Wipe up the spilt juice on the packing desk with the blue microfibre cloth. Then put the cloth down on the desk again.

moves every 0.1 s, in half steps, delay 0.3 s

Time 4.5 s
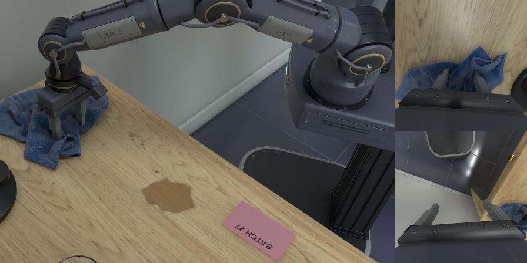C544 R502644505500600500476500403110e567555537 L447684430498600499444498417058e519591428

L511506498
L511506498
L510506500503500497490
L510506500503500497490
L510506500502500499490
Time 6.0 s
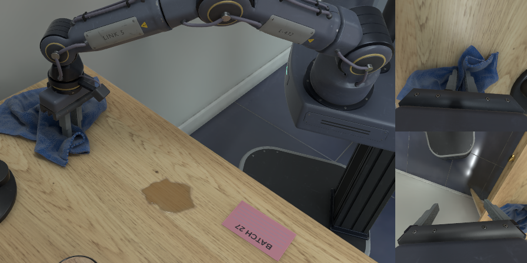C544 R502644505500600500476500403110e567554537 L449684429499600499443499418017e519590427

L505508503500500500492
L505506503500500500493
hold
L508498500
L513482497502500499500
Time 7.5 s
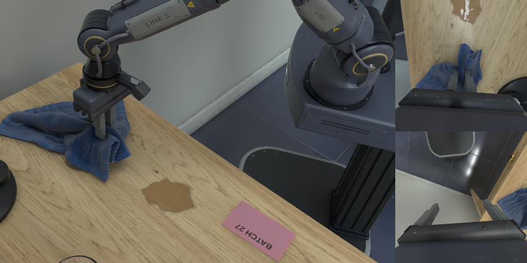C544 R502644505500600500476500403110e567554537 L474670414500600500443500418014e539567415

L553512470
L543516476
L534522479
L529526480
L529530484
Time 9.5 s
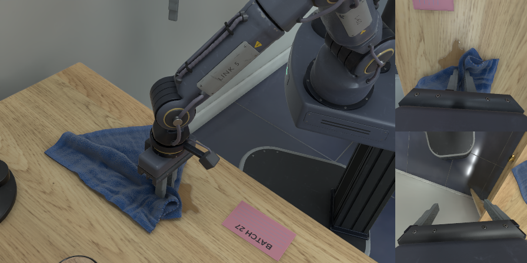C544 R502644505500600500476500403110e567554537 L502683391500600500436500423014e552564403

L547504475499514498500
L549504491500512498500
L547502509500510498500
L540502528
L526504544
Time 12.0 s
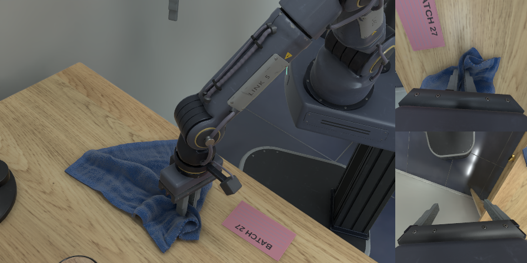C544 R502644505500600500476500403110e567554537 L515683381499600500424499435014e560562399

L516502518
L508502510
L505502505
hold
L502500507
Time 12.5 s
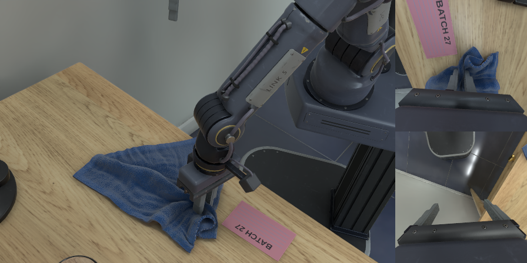C544 R502644505500600500476500403110e567554537 L521683384500600499424499435014e563560400

L493490511
L482476516
L463456526
L451438531
L442432537
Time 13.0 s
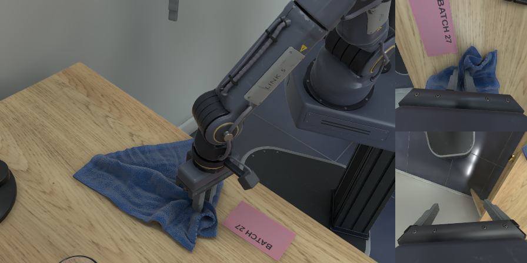C544 R502644505500600500476500403110e567554537 L519681385500600500424500435014e563559402

L433434539
L426446540500496500500
L422456541500492500500
L416470541500486502500
L412482540500482502500
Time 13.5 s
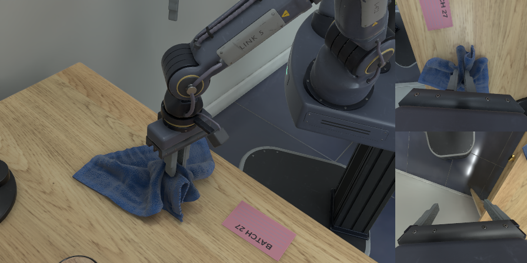C544 R502644505500600500476500403110e567554537 L502665395500600500425500434014e561555408

L410494540500478502500e438540508
L412506540500478502500
L421518536502480500500
L435526531500484500500
L448536526
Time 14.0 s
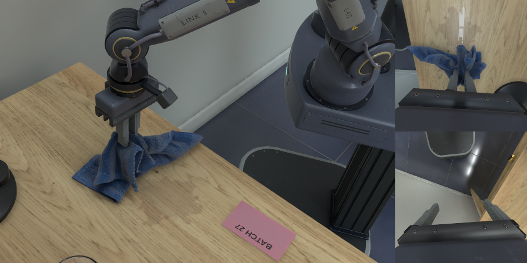C544 R502644505500600500476500403110e567555537 L477661406500600499438500422014e546564411

L457542524500496502500
L466548521
L473552518
L480546514
L489530510
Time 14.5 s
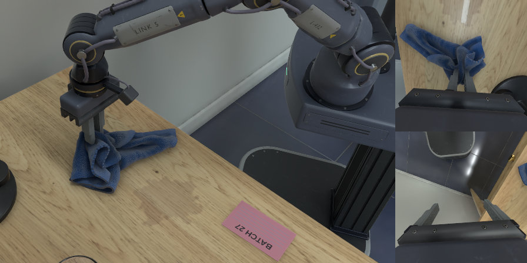C544 R502644505500600500476500403110e567554537 L463672413501600500444500417013e532576415

L497516505
hold
hold
hold
hold
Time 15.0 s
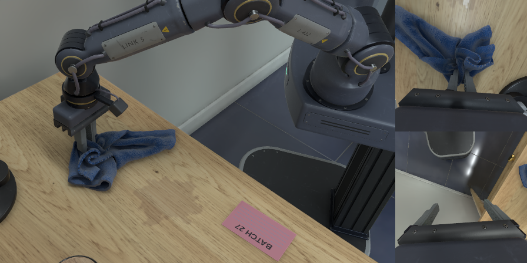C544 R502644505500600500476500403110e567554537 L459680415500600500443500417013e528582416

hold
L501498502500500500537
hold
L504496501
L504496501
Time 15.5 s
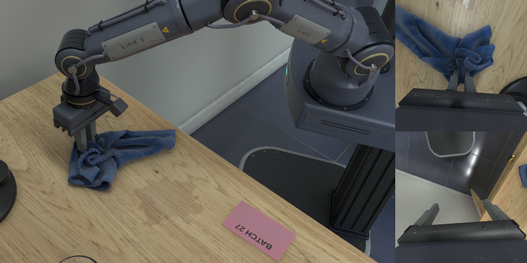C544 R502644505500600500476500403110e567555537 L459679415500600500443500418013e528582416

L504496501
L504492501500500500516
L506480501
L508464502500500500516
L512442503
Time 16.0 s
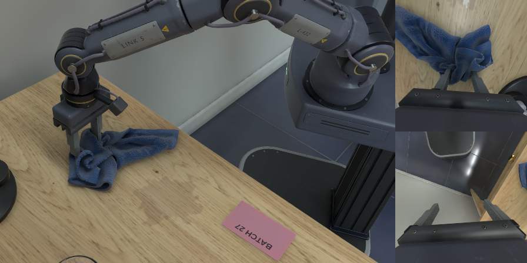C544 R502644505500600500476500403110e567555537 L459679415500600500443500418058e528582416

L517424506500500502520
L529414509
L536414511500500500517
L542422512
L542432512500500498506
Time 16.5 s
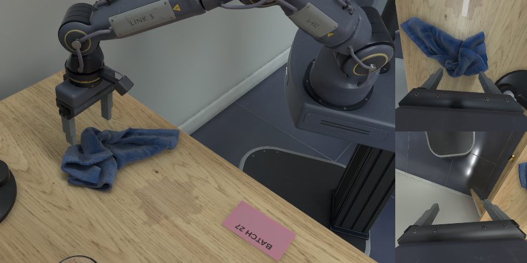C544 R502644505500600500476500403110e567554537 L462665416499600499443499418092e533574417

L534450510
L523468506500500500500
L512484503
hold
hold
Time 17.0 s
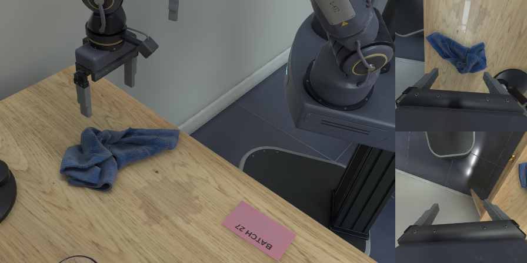C544 R502644505500600500476500403110e567555537 L472647419500600500443500418110e545561417

hold
hold
hold
hold
hold
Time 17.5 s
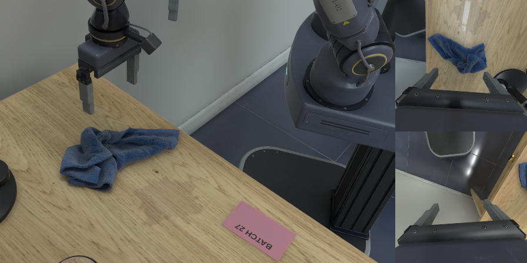C544 R502644505500600500476500403110e567555537 L472646419500600500444500417110e546560417

hold
hold
hold
hold
hold
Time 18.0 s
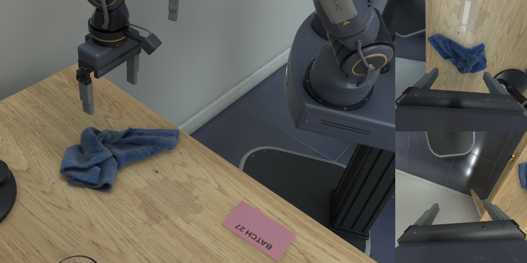C544 R502644505500600500476500403110e567555537 L472646419500600500444500417110e546560417

hold
hold
hold
hold
hold
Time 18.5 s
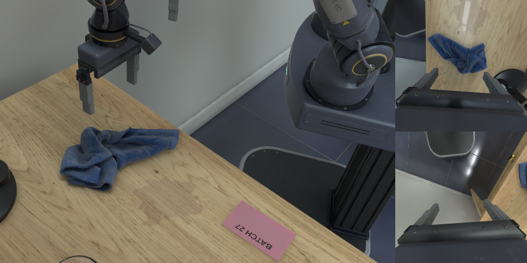C544 R502644505500600500476500403110e567555537 L472646419500600500444500417110e546560417

hold
hold
hold
hold
hold
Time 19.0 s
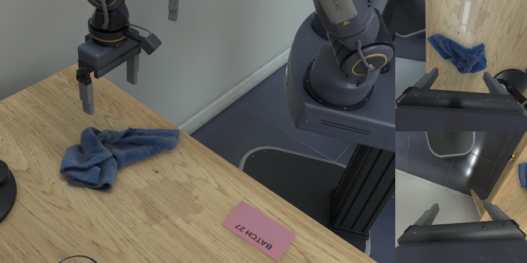C544 R502644505500600500476500403110e567555537 L472646419500600500444500417110e546560417

done
